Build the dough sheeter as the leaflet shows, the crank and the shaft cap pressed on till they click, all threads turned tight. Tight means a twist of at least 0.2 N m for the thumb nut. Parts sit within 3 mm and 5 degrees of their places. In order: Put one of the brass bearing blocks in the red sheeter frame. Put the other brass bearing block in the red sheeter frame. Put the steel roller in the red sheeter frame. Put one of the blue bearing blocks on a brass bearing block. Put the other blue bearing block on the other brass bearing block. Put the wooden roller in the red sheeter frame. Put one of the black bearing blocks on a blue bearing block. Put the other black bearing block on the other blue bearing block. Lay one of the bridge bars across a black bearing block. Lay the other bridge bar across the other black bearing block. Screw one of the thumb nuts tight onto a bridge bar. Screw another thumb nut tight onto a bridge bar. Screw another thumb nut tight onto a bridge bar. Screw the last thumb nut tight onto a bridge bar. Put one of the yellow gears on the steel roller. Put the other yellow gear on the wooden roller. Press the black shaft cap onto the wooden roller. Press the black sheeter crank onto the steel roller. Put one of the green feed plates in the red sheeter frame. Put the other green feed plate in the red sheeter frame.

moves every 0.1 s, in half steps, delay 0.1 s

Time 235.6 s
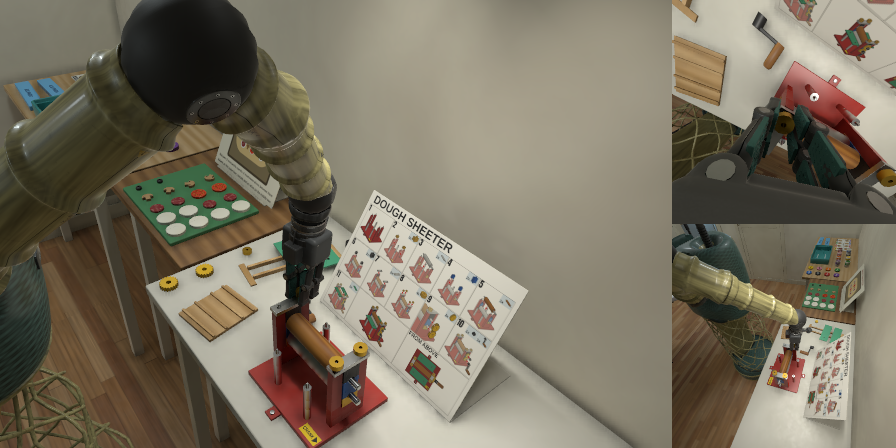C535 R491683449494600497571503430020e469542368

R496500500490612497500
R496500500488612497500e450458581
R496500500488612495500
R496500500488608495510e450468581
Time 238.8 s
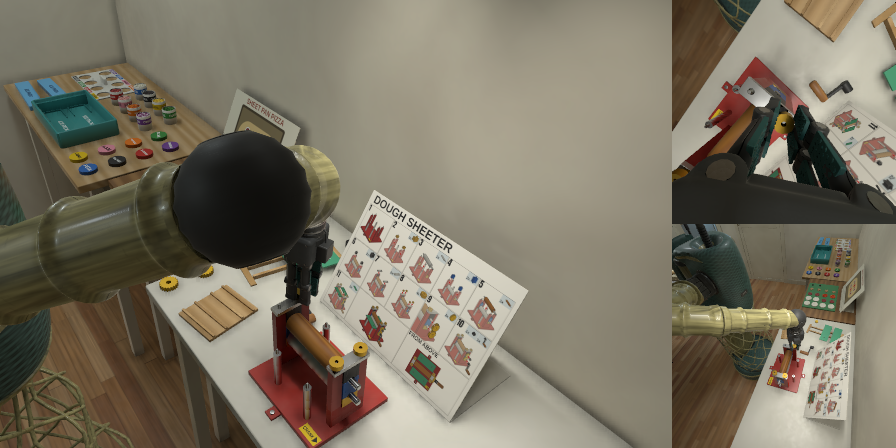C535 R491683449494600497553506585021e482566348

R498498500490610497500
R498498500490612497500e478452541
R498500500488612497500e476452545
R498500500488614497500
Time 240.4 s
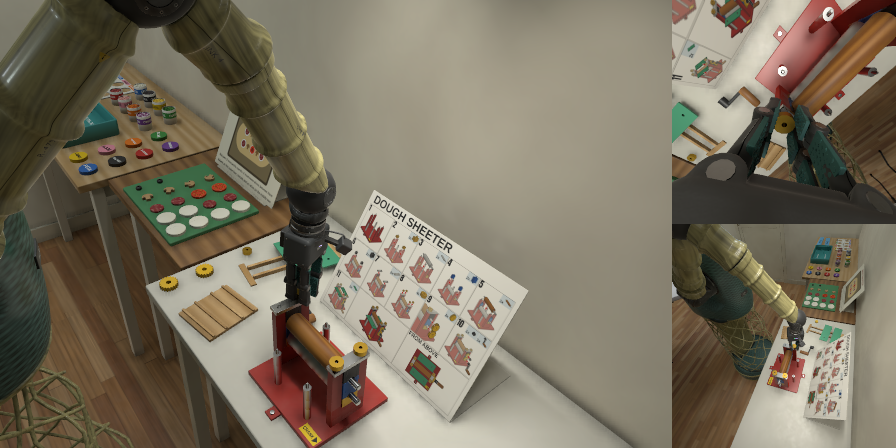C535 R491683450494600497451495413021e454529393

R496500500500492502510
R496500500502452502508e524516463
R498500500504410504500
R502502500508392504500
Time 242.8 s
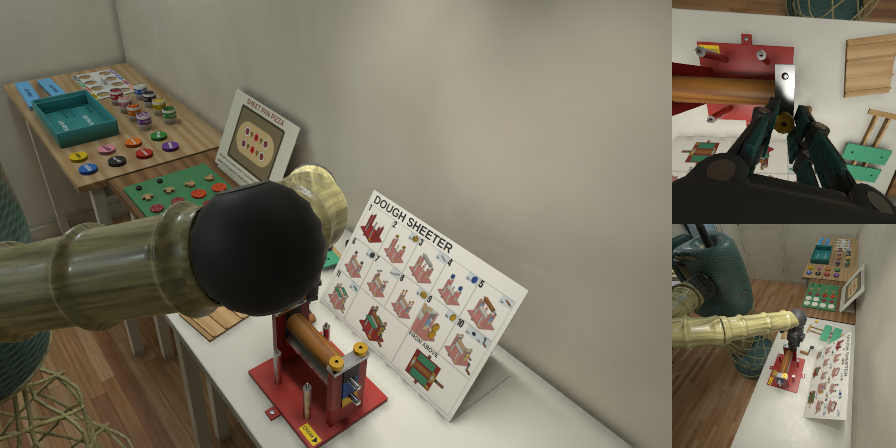C535 R491683449493600496464501593021e485575343

R498500500492608496500e489470515
R498500500490608495500
R498500500490608495500e486458529
R498500500490608497500
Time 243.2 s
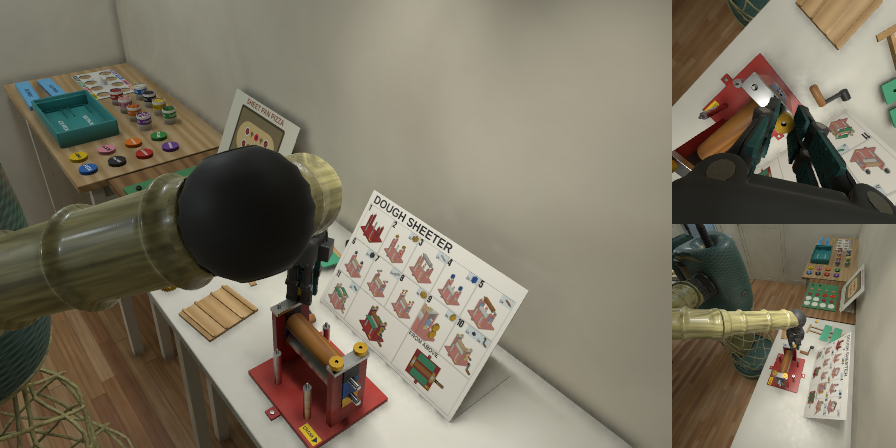C535 R491684449494600498541505591021e483568346

R498500500490610497500e482456535
R498500500488612497500
R498500500488612497500e478452543
R498500500490612497500
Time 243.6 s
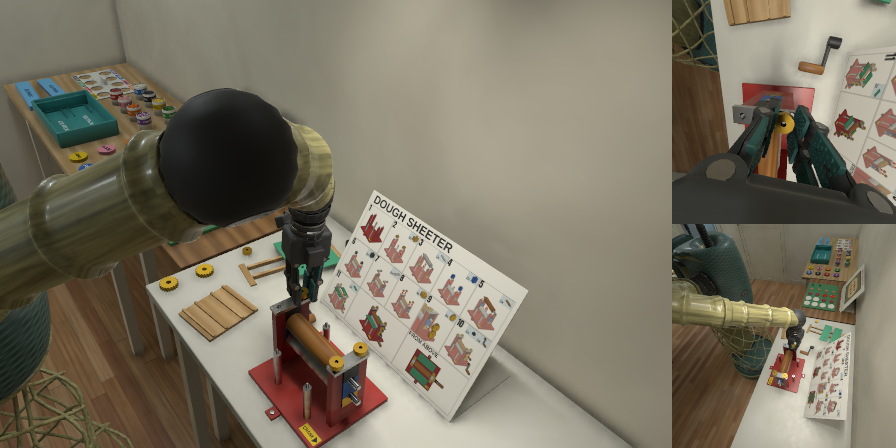C535 R491684449494600497595506532021e479559353

R498500500490612497500e474452547
R496500500490612499500
R496500500490612499500
R496500500490614497500e465450560
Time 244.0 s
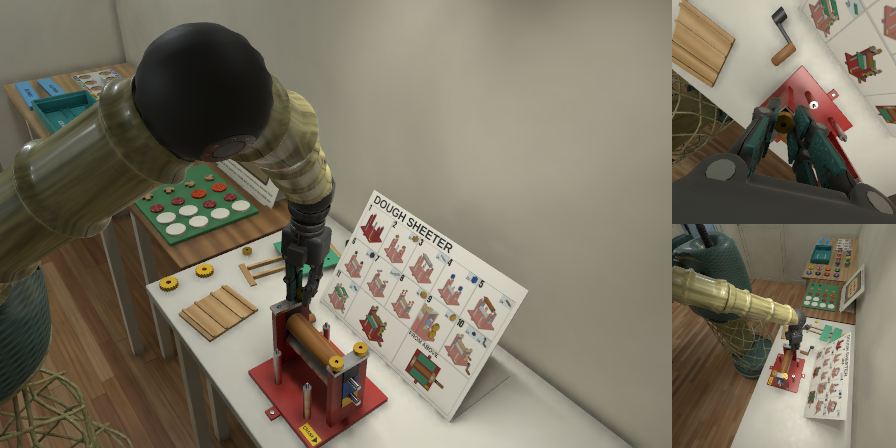C535 R491684449494600497588504452021e473548362

R496500500490614497500
R496500500490614497500
R496500500490614499500e456456576
R496500500490612497500
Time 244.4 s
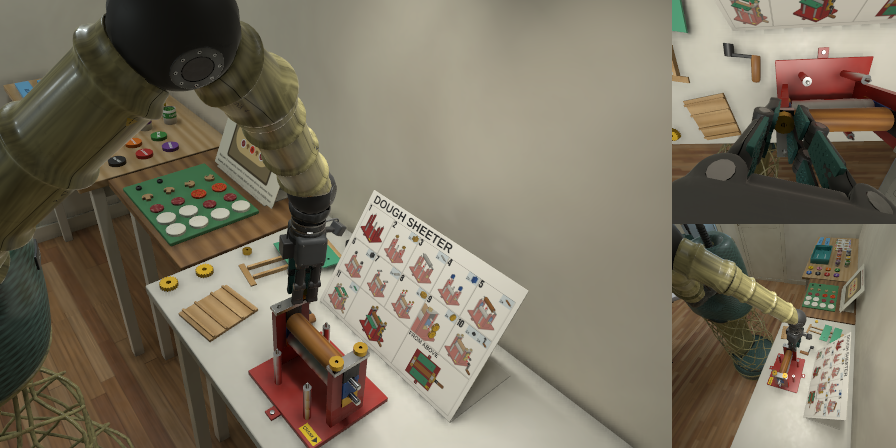C535 R491683449494600498523499403020e465537375

R496502500488612497500e451462586
R496500500490570497510
R496500500496484502508
R496500500502416504500e539530448
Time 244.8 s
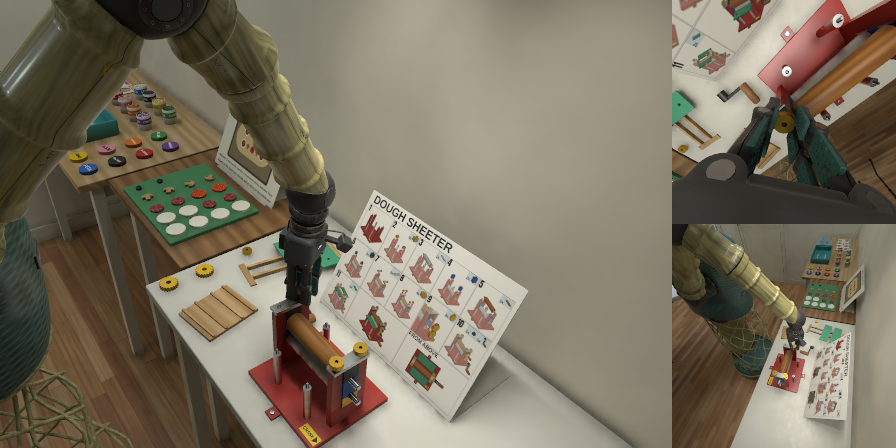C535 R490683449494600498464496407028e456530389

R502502498506390504500
R502502498506386504500
R498500502506388504500e548550428
R496500504508388504500
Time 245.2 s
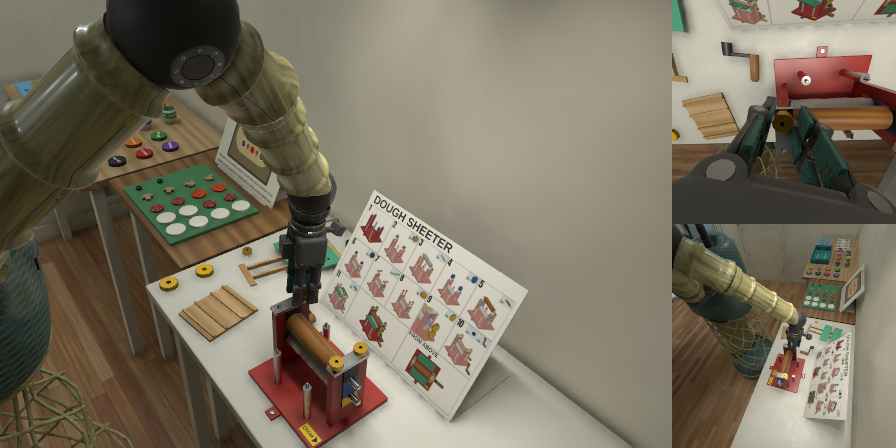C535 R491684449494600496542499409029e465537376

R500500500508388504500
R502500498508388504500e537554442
R500500502508388504500
R500500502508388504500e531556450
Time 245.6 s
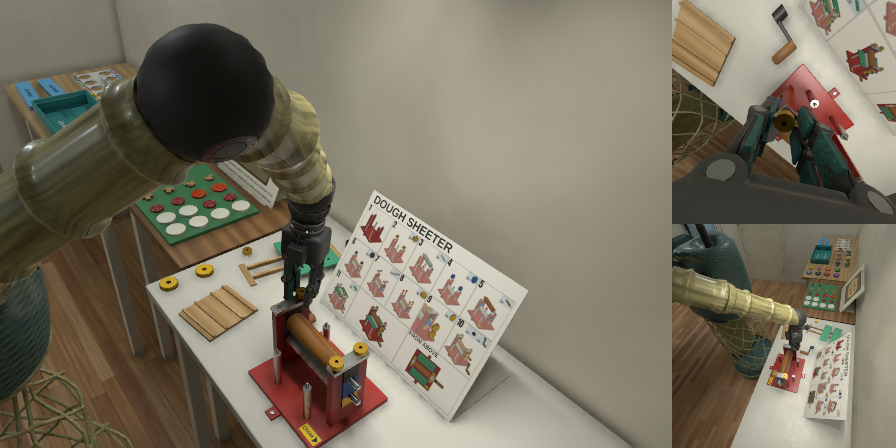C535 R490683449494600496595505470029e474548362

R498500502508388504500
R498500500508388504500e526552459
R500500500508390504500
R500502500508410504500
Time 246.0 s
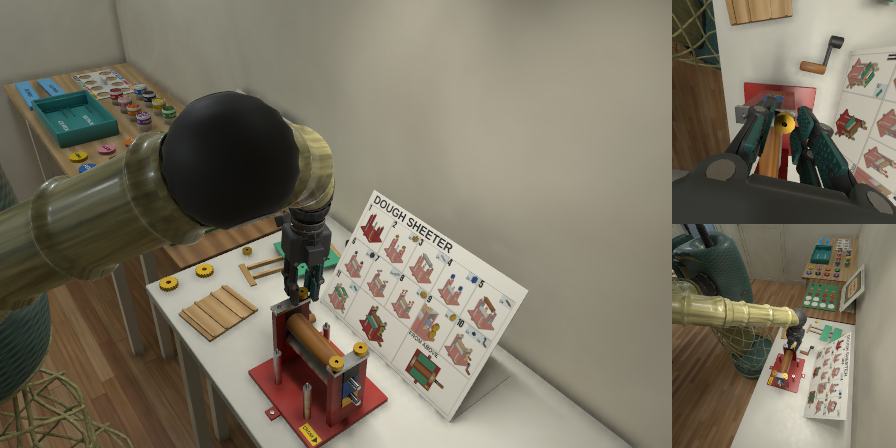C535 R490683449494600496586508551029e480559353

R500500502504452502500
R498498502
hold
R498500500500500500500
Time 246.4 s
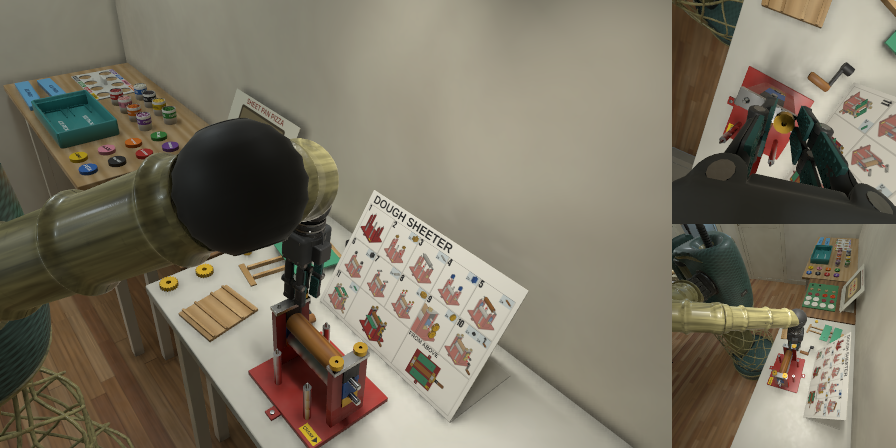C535 R490683449493600496566507575029e482564350

hold
hold
hold
R500500502498542498481e496490508
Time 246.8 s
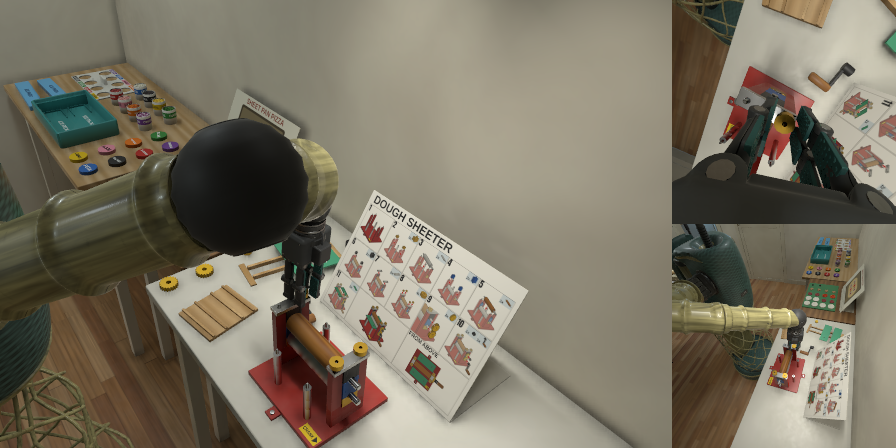C535 R490684449493600496566507575029e481564350

R500500502494584498500
R498500500492600498500e482460529
R498500500492602496500e480458533
R498500500492602498500
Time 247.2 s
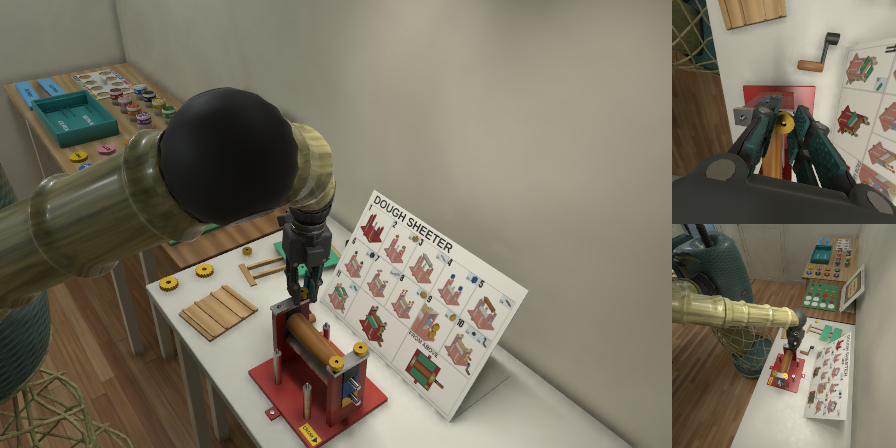C535 R491684449494600497596507527021e479559353

R496500500492602498500e476456541
R496500500492602500500
R496500500490602499500e471454551
R496500500490602499500
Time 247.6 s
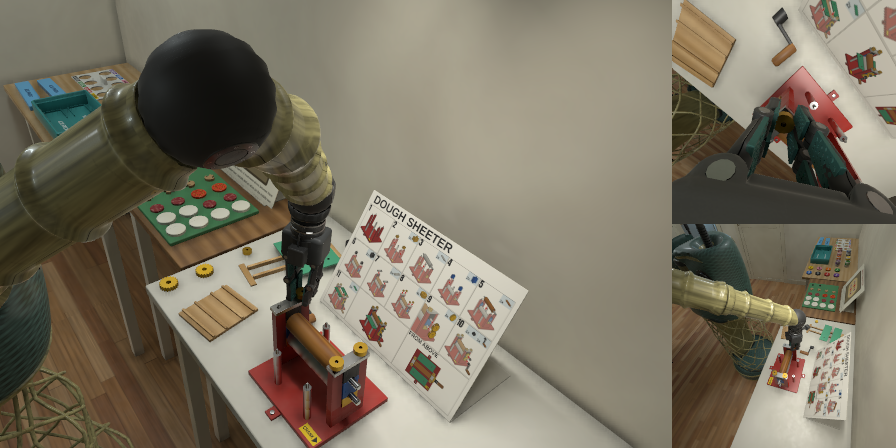C535 R491684449494600498588504454020e474549361

R496502500490602499500e467458558
R496502500490602497500
R496502500490604499500e464460566
R496502500490604499500
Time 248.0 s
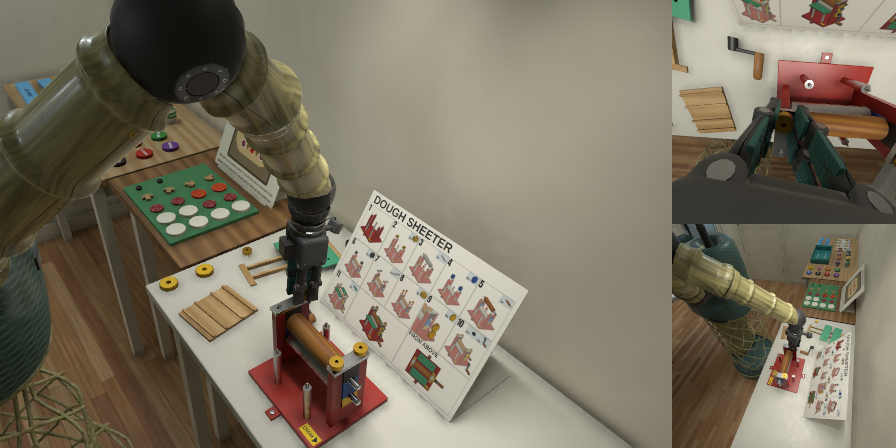C535 R491684449494600498533500406020e466539373

R496502500490598497500e460464572
R496502500490576497500
R496502500492546500500
R496502500494522502500
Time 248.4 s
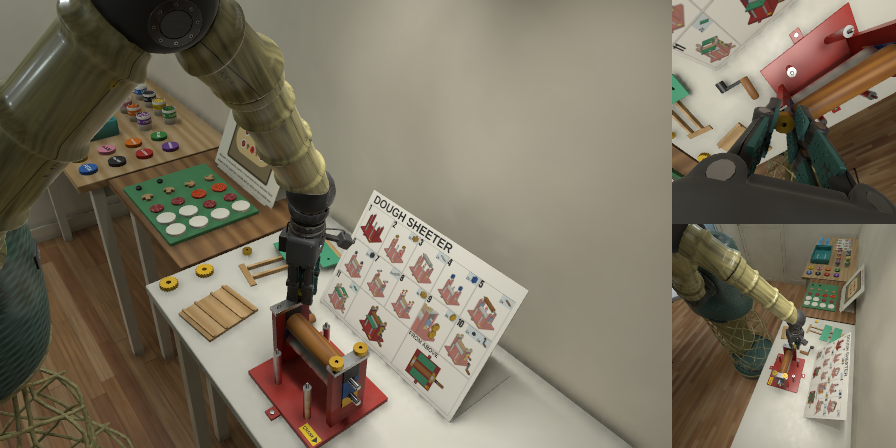C535 R491683449494600498473497404020e459532384

hold
R496502500496504502500
hold
hold
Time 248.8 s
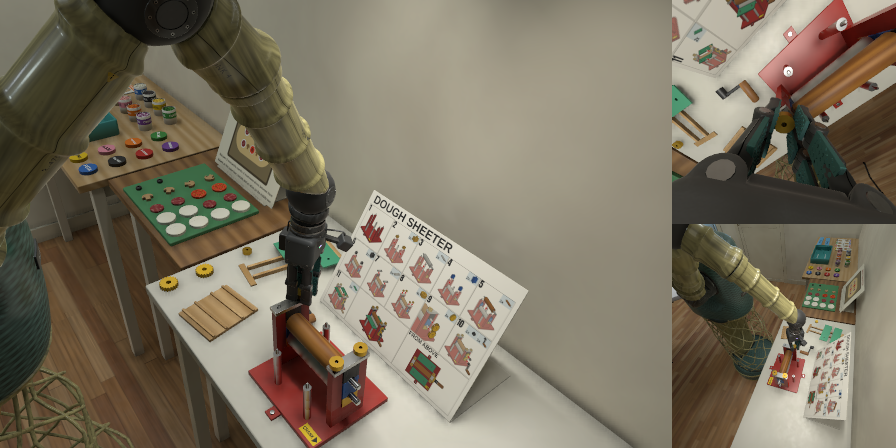C535 R491683450494600498467496406020e457531387

R496502500494536502500
R496502500492570500500e471486553
R496502500490568499500
R496502500492548502500
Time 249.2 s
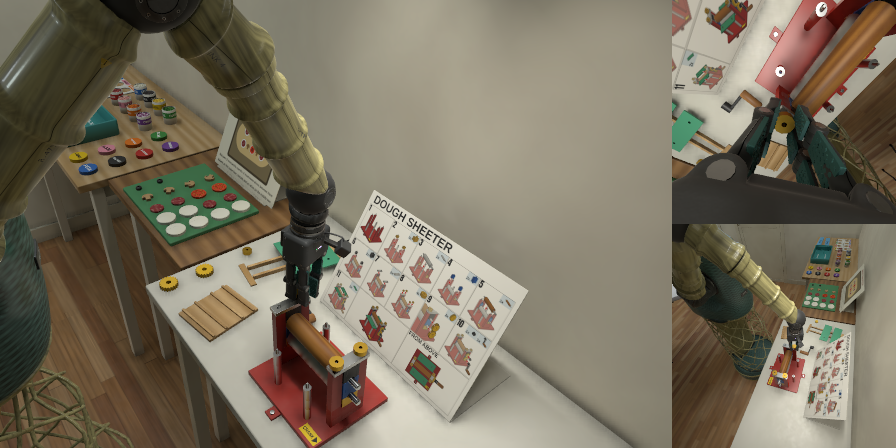C535 R491683450495600498436495423021e453528394

R496502500494526502500
hold
hold
R496502500496524504500
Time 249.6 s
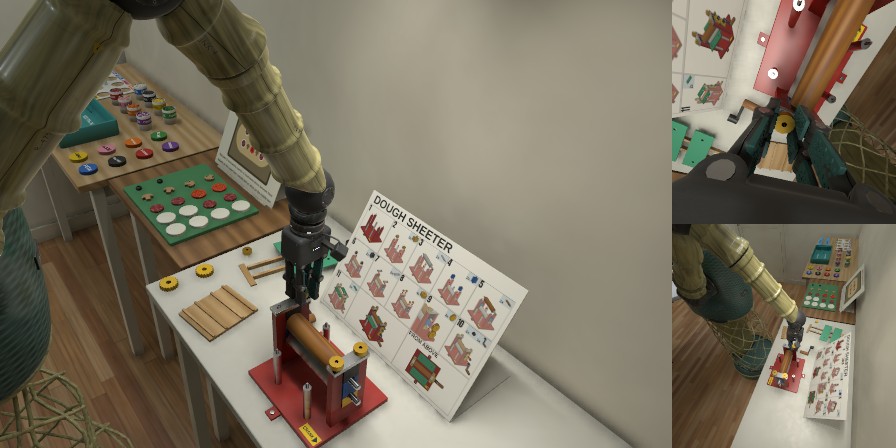C535 R491683450495600497428495430020e451528397

R496502500496544502500
R496502500494544502500
R496502500494532504500
R496502500496518504500
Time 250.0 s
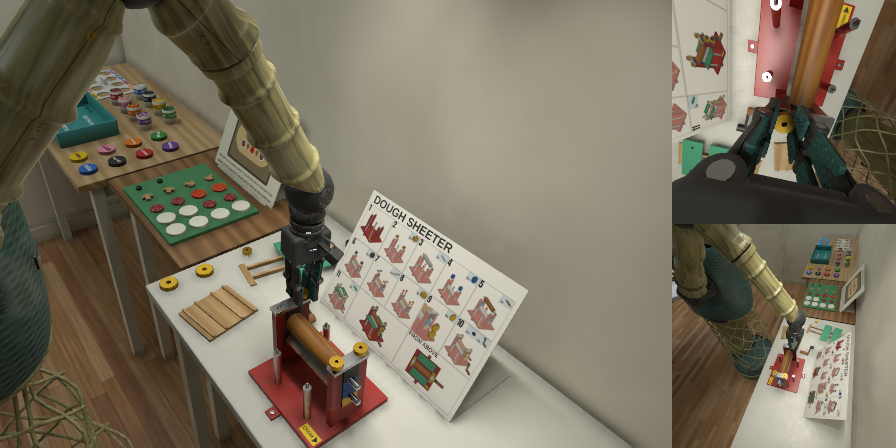C535 R491683450495600497414495450021e448526402

hold
hold
R500500500500500500500
hold
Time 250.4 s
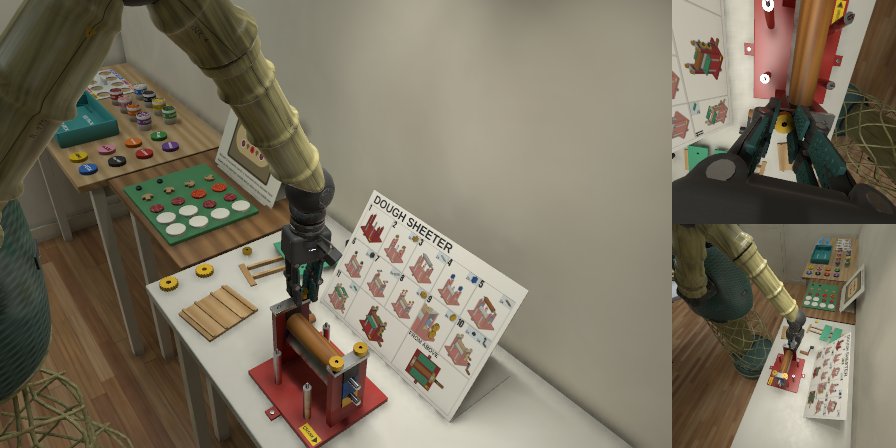C535 R491683450495600497411494454021e447526403

hold
hold
R500500500500500500500
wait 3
R500500500500500500512
R500500500500500502500
